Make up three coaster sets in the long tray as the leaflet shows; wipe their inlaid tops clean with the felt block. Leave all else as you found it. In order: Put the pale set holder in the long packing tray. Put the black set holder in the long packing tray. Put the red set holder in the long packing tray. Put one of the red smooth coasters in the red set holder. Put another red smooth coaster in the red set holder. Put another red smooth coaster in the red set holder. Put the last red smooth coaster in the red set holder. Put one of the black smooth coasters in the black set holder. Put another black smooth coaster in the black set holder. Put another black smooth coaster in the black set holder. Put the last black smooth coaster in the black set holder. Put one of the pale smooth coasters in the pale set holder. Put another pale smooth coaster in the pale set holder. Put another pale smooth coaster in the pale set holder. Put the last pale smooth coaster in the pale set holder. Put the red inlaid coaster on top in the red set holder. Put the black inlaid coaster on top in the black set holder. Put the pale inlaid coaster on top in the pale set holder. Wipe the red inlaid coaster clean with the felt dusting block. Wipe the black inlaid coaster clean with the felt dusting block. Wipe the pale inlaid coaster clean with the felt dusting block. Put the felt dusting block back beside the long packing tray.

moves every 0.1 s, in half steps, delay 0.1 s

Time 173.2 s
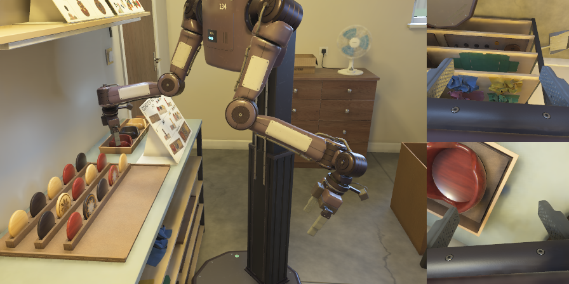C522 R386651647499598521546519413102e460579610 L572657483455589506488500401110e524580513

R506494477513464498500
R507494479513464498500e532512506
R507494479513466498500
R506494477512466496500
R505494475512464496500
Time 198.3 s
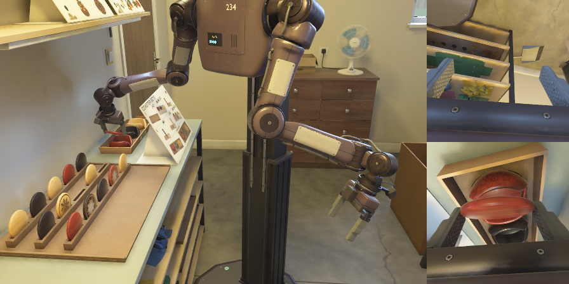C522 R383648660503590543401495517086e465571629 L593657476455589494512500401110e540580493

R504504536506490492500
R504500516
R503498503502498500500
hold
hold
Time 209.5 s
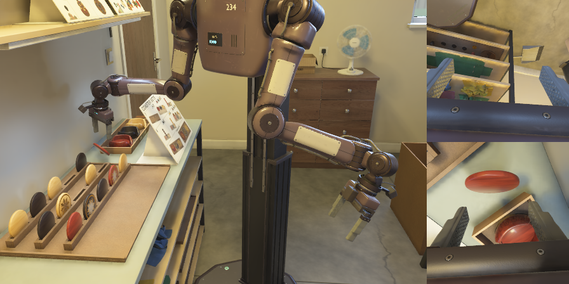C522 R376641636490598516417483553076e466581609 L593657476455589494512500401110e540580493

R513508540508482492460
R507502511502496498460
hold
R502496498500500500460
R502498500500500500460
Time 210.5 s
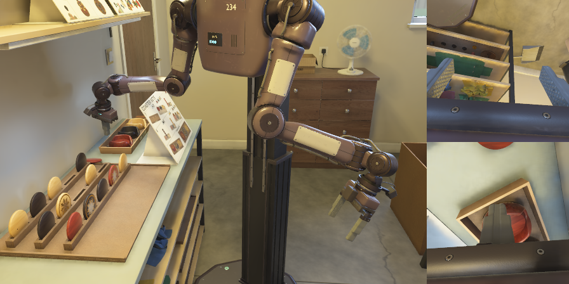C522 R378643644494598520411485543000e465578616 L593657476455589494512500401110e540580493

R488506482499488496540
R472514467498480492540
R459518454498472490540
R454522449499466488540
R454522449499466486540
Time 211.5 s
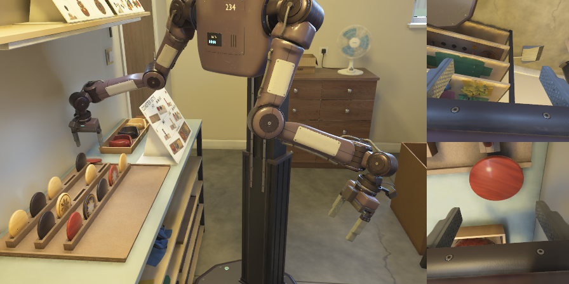C522 R362651627501598518400500507101e445571615 L593657476455589494512500401110e540580493

hold
hold
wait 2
R503496497
hold
hold
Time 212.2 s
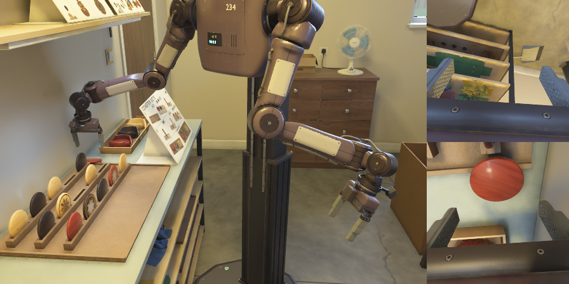C522 R363651627501598518400499507102e445571614 L593657476455589494512500401110e540580493

hold
R503516505
R502536508
R501554504500500500500
R500566500
R501556496
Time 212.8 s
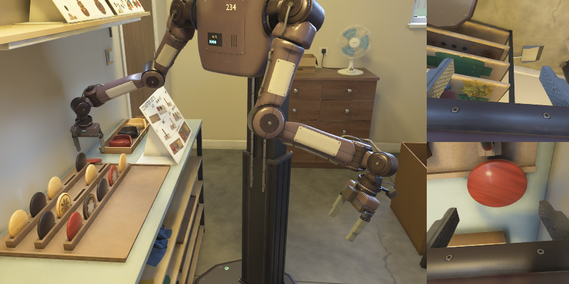C522 R363659628501598518400500507102e442569614 L593657476455589494512500401110e540580493

R501536494
R503520493
R503510497
R504502499
hold
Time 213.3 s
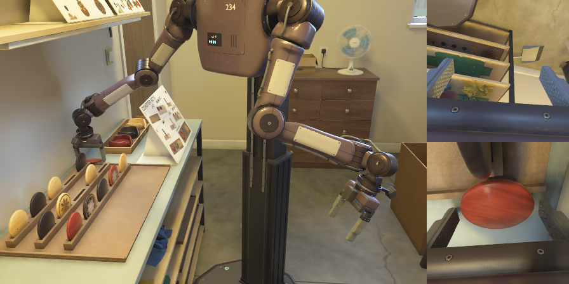C522 R362669626501598518400500507102e436567610 L593657476455589494512500401110e540580493

hold
R502498500502500500460
R502498500502500500460
R502498500500500500460
hold
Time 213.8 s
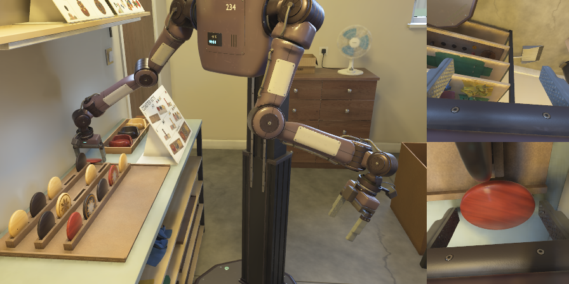C522 R362669626501598519400500507102e436567610 L593657476455589494512500401110e540580493

hold
hold
hold
R502496500500500500460
R502496500500500500490
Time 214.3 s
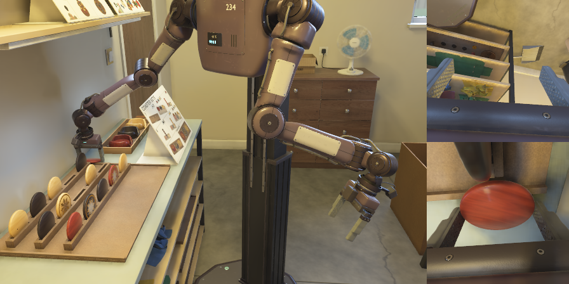C522 R362669626501598518400500507087e436567610 L593657476455589494512500401110e540580493

R504498499500500500490
R504498499500500502490
hold
hold
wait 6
R502480502
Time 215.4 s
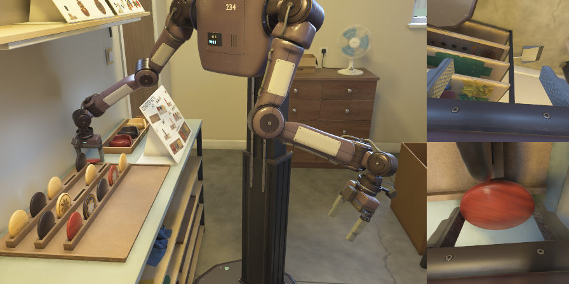C522 R362669626501598518400500507087e437567610 L593657476455589494512500401110e540580493

R503458505
R509432514
R517416531502500498500
R532432562508502498500e542510532
R548462586512502497500e547508535
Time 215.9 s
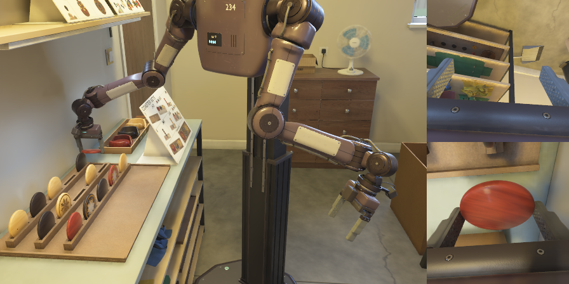C522 R364656630501598519400500507087e444569616 L593657476455589494512500401110e540580493

R557484598512502497500
R555490600512502499500
R557492598514502499500
R554490593514500499500
R542492570510500500500
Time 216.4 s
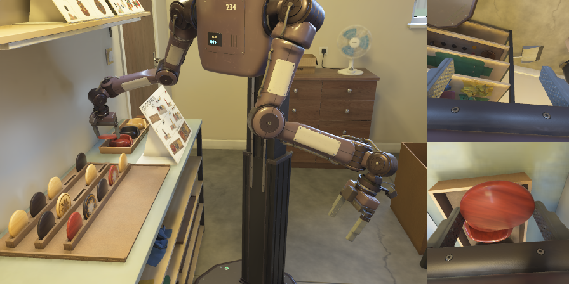C522 R377650656503595530400500509087e456569628 L593656476455589494512500401110e540580493

R527492545506500501500
R515496521
hold
hold
R502506508
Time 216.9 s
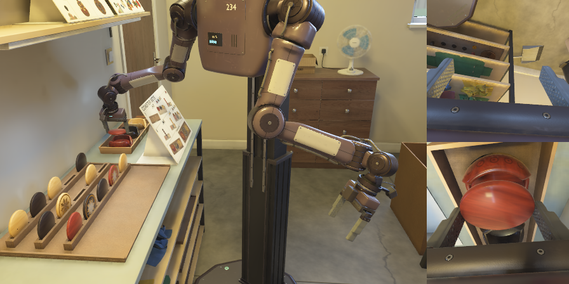C522 R384649667503594535400500509087e461567633 L593657476455589494512500401110e540580493

R504518518
R506536525500502500500
R504548526
R502544520
R502532510
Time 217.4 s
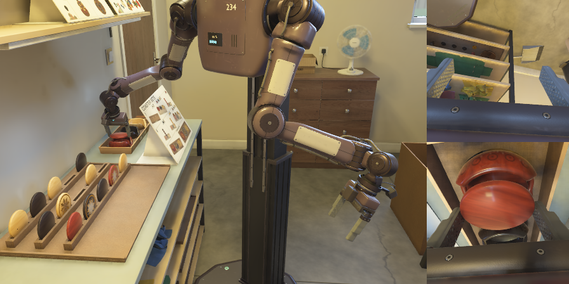C522 R384657672504594535400500510087e457565633 L593657476455589494512500401110e540580493

R503520503
R502510502500500500510
R504502501500500500509
hold
hold
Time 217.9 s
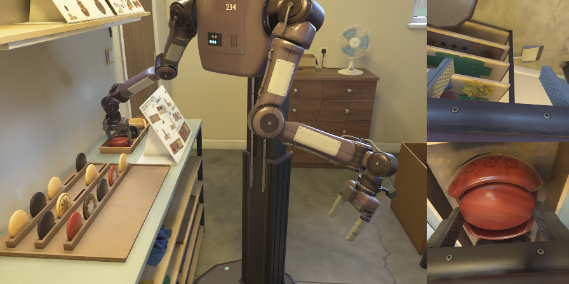C522 R384663673504593535400500510087e453565632 L593657476455589494512500401110e540580493

R502498500
hold
hold
hold
R502480500
R501460494500500500506
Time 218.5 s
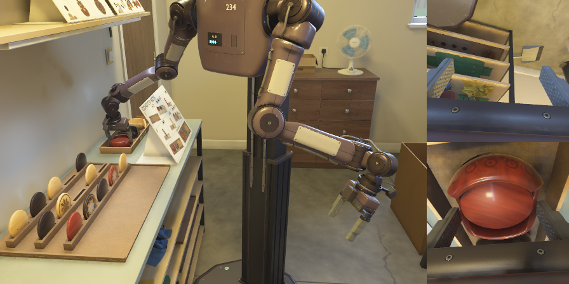C522 R384663673503594535400500510096e453565632 L593657476455589494512500401110e540580493

R491446469497504505500
R479442441494512508500
R471454416492516510500
R467470399490520512500e506536452
R472476392489522513500
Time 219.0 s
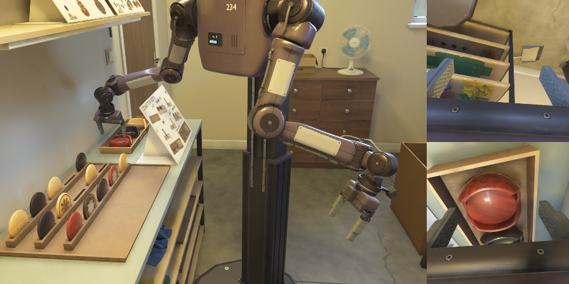C522 R379650659500595531402494519102e459568630 L593657476455589494512500401110e540580493

R479476390489522513500
R490474392489522515500
R500474391487522515500
R508474390487522515500
R512476391487522515500
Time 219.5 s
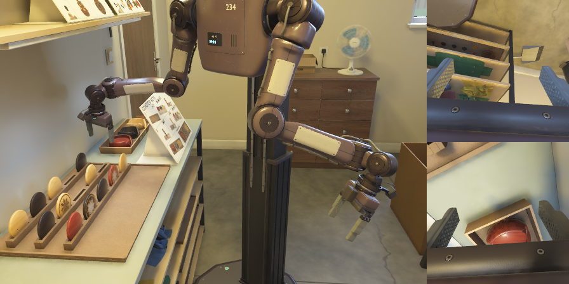C522 R375643628493598520410485541102e464579614 L593657476455589494512500401110e540580493

R517482392487522513500
R523490390487522513500
R527494391489524515500
R529496393489524515500
R530498395487522515500
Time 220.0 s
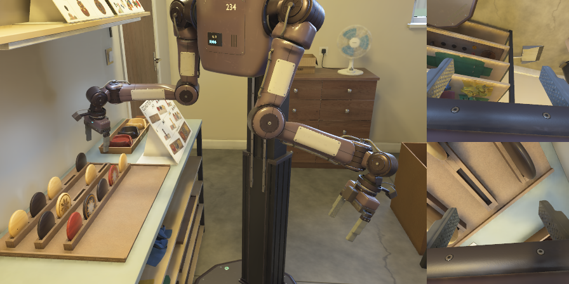C522 R381640598482598512424479561102e476584603 L593657476455589494512500401110e540580493

R530500395487522515500
R527500393487522515500
R527500393487522515500
R530500395487522515500
R532500394487522515500
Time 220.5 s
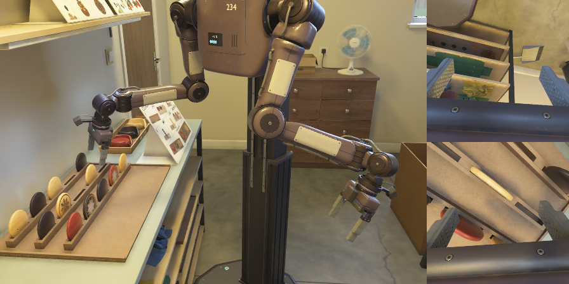C522 R389640568470595506443477579102e483583608 L593657476455589494512500401110e540580493

R532500394487522515500
R531500393487522515500
R531500393487522513500
R529502393487522513500
R527502393487522515500
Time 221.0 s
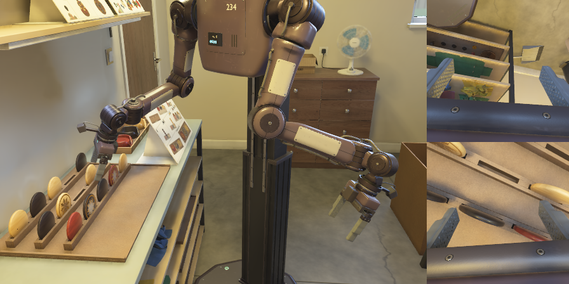C522 R397640539458591503465481592102e468579615 L593657476455589494512500401110e540580493

R528502395487522515500
R526502396487522513500
R523504394487522513500
R523504392487522515500
R521504393489522515500
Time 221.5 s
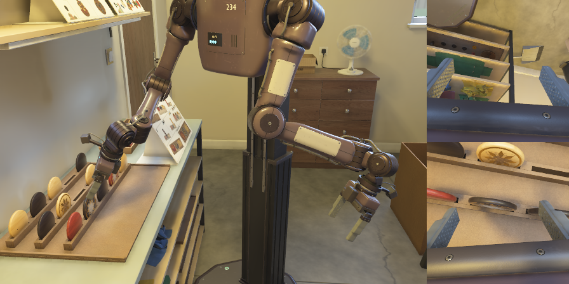C522 R403641509446584503489489599102e449578595 L593657476455589494512500401110e540580493

R517502394489522515500
R516502398487520513500
R513500423490514510500
R510500453494510508500
R504500481
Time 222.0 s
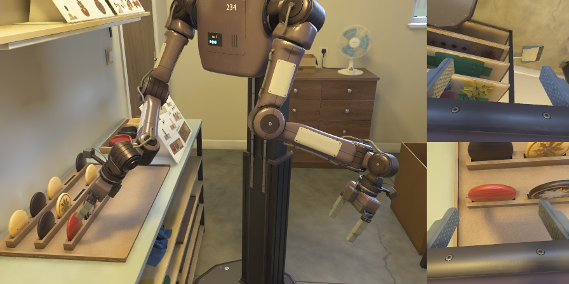C522 R407642482436577506509499600102e451574561 L593657475455589495512500401110e540580493

R502500498
hold
hold
hold
hold
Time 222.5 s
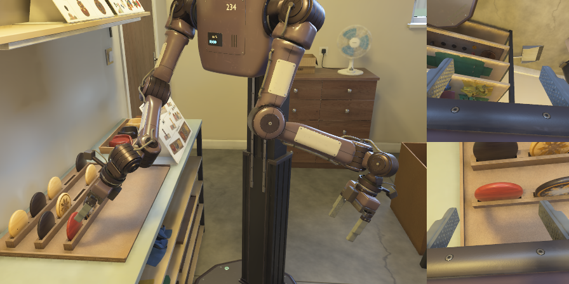C522 R407642482436576506509500600102e452574560 L593657476455589494512500401110e540580493

R501498504
R499500506
hold
hold
hold
R495508503
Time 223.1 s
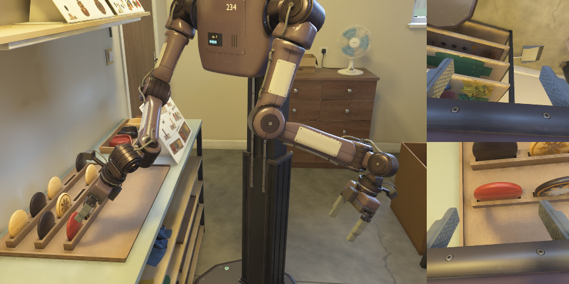C522 R407643482436577506509500600102e452574561 L593657476455589495512500401110e540580493

R484522504
R472544504
R462562506
R462560506
R468546505
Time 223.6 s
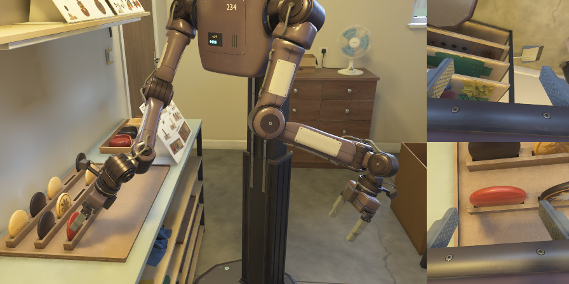C522 R401652483436576506509499600102e455574557 L593657476455589494512500401110e540580493

R479530505
R489516507500500500460
R497504503500500500460
R498500502498500500460
R499498504498500500460
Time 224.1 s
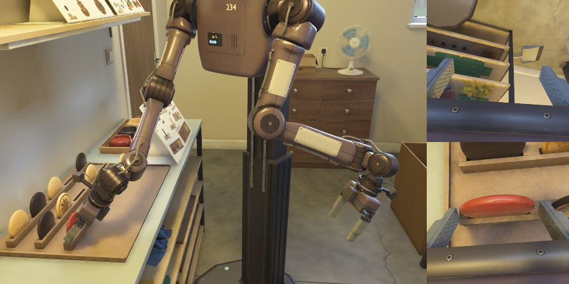C522 R396660483436576506509499600097e457571551 L593657476455589495512500401110e540580493

R499498504500500500490
R499498504500500500490
R501498504500500500490
hold
hold
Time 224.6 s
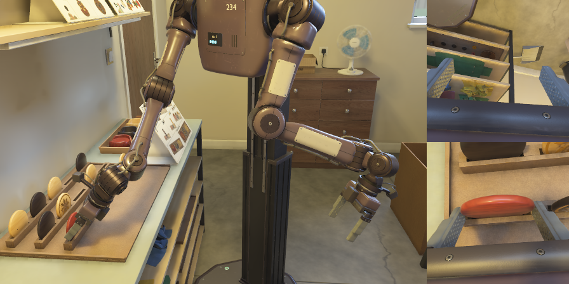C522 R396660483436576506509500600086e457572551 L593657476455589495512500401110e540580493

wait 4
R499498504
hold
hold
R499478504
R499454504
R499424504e469510544
R498402509500500500500e456504551
R499402531503494495500
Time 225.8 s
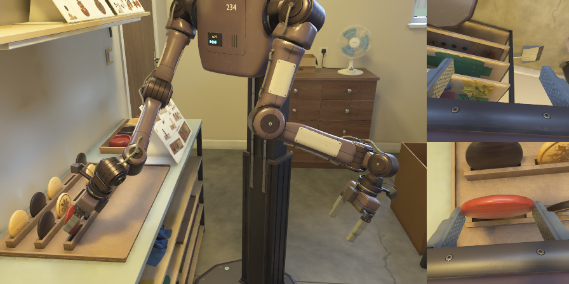C522 R396651483436577506509500600086e453574558 L593657476455589495512500401110e540580493

R499418558506488492500
R495452585510482490500
R493480604513478485500
R492496612515476484500
R494500612513476485500
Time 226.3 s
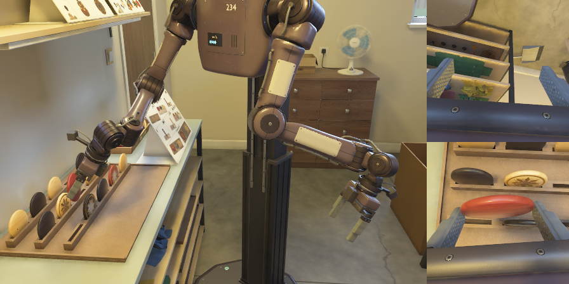C522 R395633500443582503495493600086e444576584 L593657476455589495512500401110e540580493

R494500612513476485500
R494500610513476485500
R494500610513476485500
R494500610513476485500
R492500612513478487500
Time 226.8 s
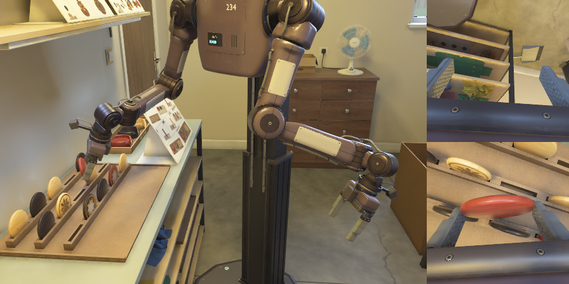C522 R393634531455589501469483594086e461580609 L593657476455589494512500401110e540580493

R493502614513478487500
R492502612513476485500
R492502612513476485500
R493502614515478484500
R493502614515478484500
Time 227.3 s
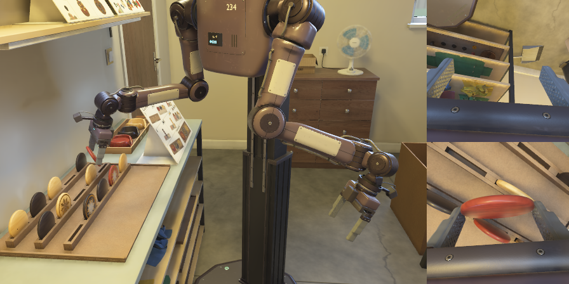C522 R391634561468595503446479581086e484583609 L593657476455589494512500401110e540580493

R492502612513476485500
R495502614513476485500
R497502613515476484500
R495502614515476484500
R495506614513476485500
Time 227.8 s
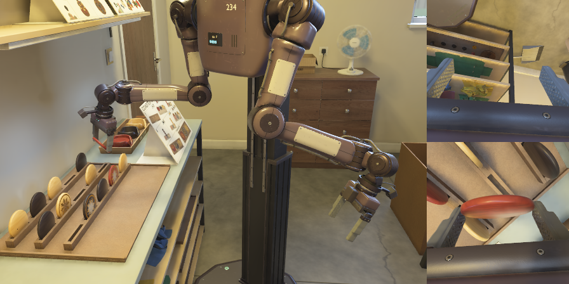C522 R389635593481598510425479563086e487585599 L593657476455589494512500401110e540580493

R495510614513476485500
R494514612513478487500
R494518612513478487500
R494520612513476485500
R494522610513476485500
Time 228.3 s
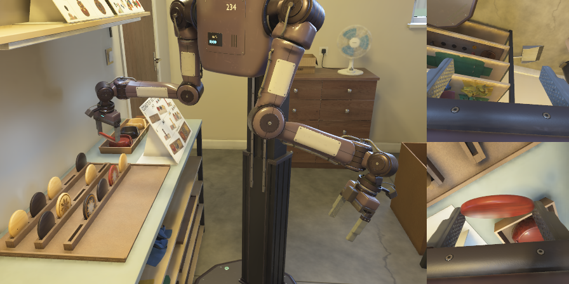C522 R387639624492598519411484542086e478584604 L593657476455589494512500401110e540580493

R496522610513476485500
R496522610513476485500
R496522610513478487500
R497520603513478487500
R498514580510482490500
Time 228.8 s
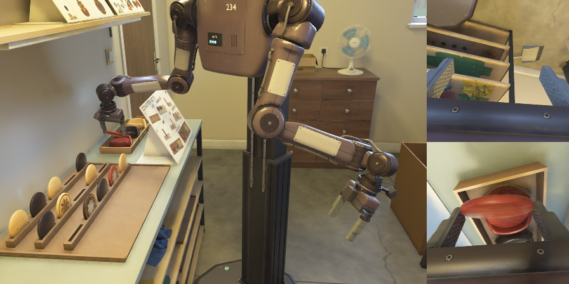C522 R384646654501595530402495519086e467576623 L593657476455589494512500401110e540580493

R498506554507488494500
R502502526
hold
R504498499500500500500
hold
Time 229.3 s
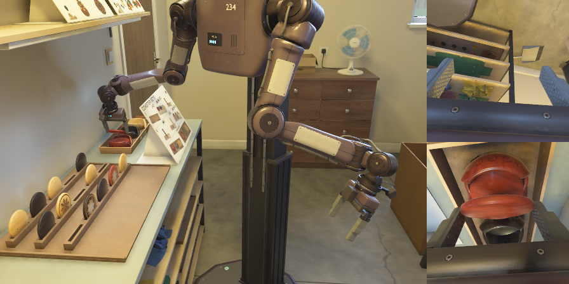C522 R383649667503593536400500509086e463570630 L593657476455589494512500401110e540580493

R502500502
R503514514
R504528526
R504540528
R504546520
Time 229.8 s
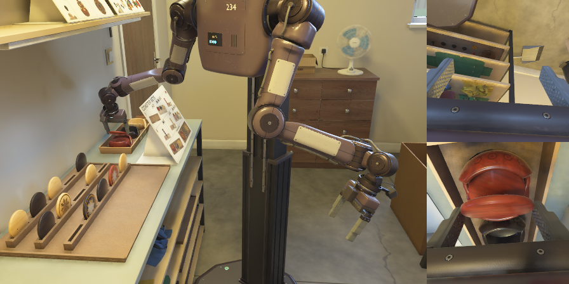C522 R383652670503593536400500509086e460569631 L593657476455589494512500401110e540580493

R505536511
R505522505500500500510
R505510503498500500509
hold
hold
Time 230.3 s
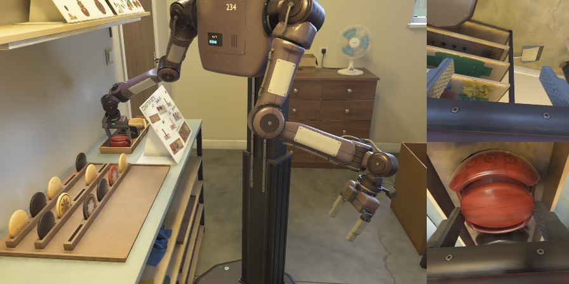C522 R384661673503593536400500509097e456567631 L593657476455589494512500401110e540580493

hold
hold
hold
hold
hold
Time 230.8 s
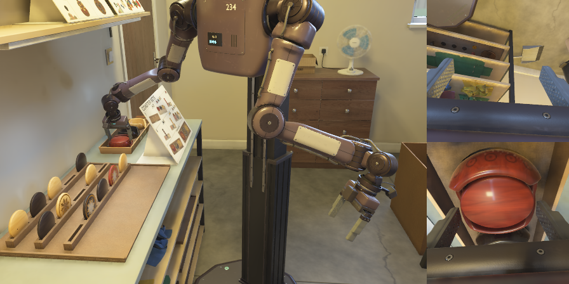C522 R384661674503593535400500509096e456567631 L593657476455589494512500401110e540580493

hold
hold
R503498497
R503500495
hold
hold
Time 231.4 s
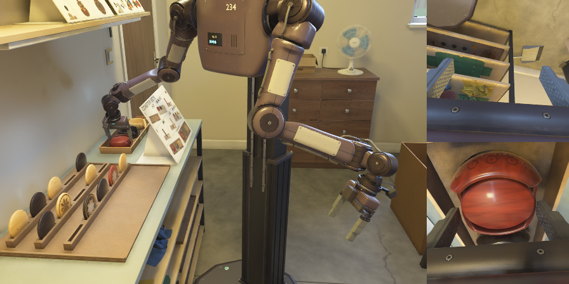C522 R384661673503594535400500509096e456567630 L593657476455589494512500401110e540580493

hold
R502480500
R503464493500502502506
R500456465497508505500
R495452431492516510500
R490458408489524513500
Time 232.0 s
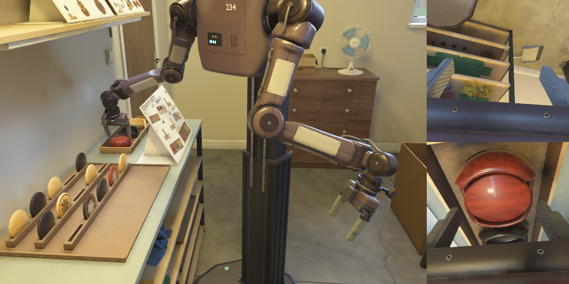C522 R384655670503594534401498512100e461569630 L593656476455589494512500401110e540580493

R489468396487528515500
R488474390487528515500
R488476390485528516500
R488476390486528518500
R488476390487528517500
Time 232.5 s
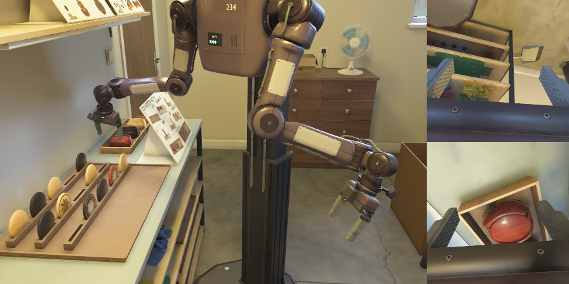C522 R380646641496597523408488537102e468579615 L593657476455589494512500401110e540580493

R488478390487528515500
R488480390485528516500
R487486388486528518500
R487490388486528518500
R488494390486528518500
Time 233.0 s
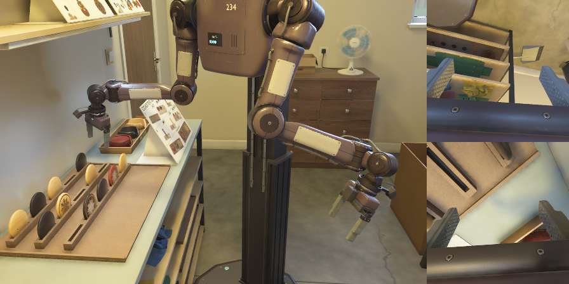C522 R377641611485598513424480562102e473584602 L593657476455589494512500401110e540580493

R486496390486528518500
R486498390485528516500
R486498390485528516500
R486500390486528518500
R486500390487528517500
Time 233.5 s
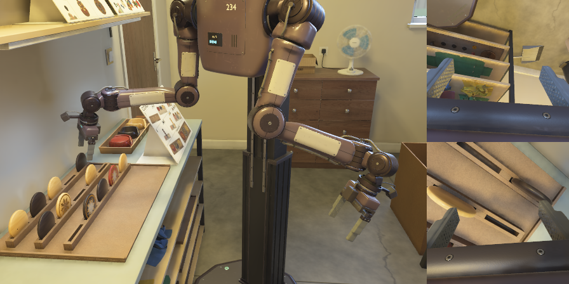C522 R373640579472596505448480583102e475585599 L593657476455589494512500401110e540580493

R486500390487528517500
R484500393486528518500
R486502392486528518500
R486500390486528518500e458496460
R486500392486528518500
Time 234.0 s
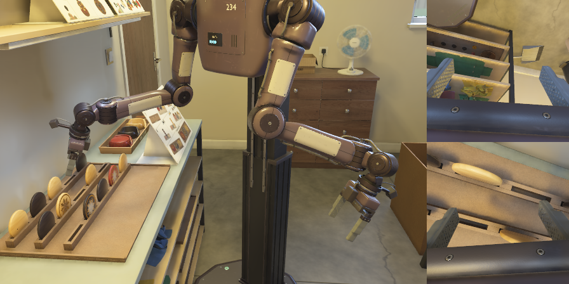C522 R368641549458591503476486596102e467584597 L593657476455589494512500401110e540580493

R488502392485528516500
R487500396487528515500
R488498402487524515500
R492498428490518512500
R497498458494512508500
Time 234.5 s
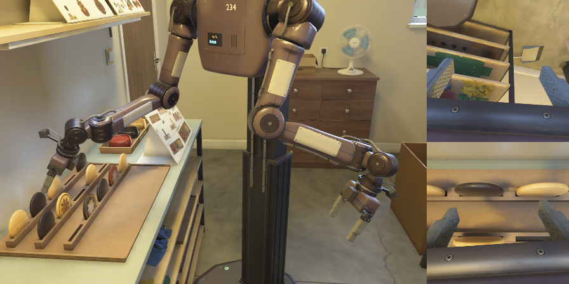C522 R364641520446584505503497600102e456581579 L593657476455589494512500401110e540580493

R498498482
hold
hold
hold
hold
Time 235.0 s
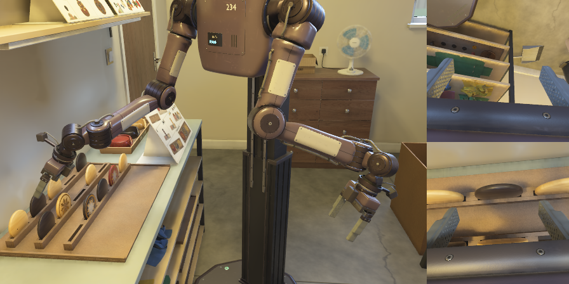C522 R364641514443582505509500600102e454579573 L593657476455589494512500401110e540580493

hold
hold
R501500504
hold
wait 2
R497510503
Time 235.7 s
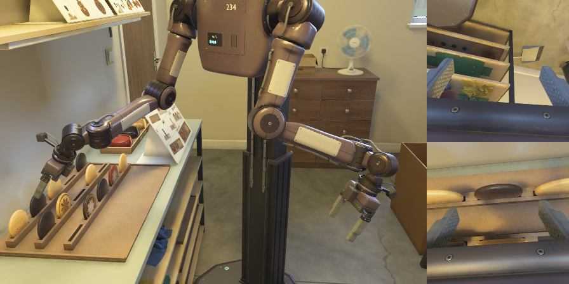C522 R364642514443582505509500600102e454579573 L593657476455589494512500401110e540580493

R488524503
R476546503
R468564505
R468564505
R472552504
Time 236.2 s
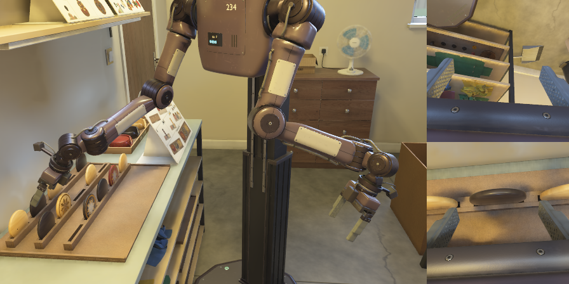C522 R358651514443582506509500600102e452577568 L593657476455589494512500401110e540580493

R482530504
R493514504500500500460
R498504502500500502460
R500502502498500500460
hold
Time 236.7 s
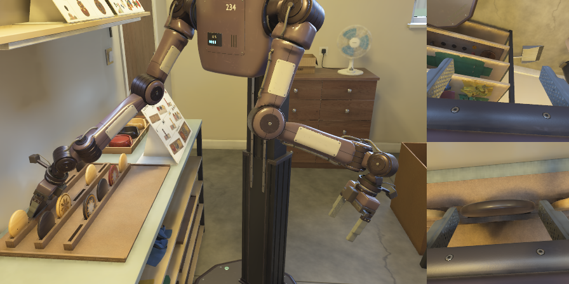C522 R354660515443582506509499600102e446571561 L593657476455589494512500401110e540580493

R501498504500500500500
R501496504500500500460
R500496502500500500490
R502498502500500500490
R502498502500500500490
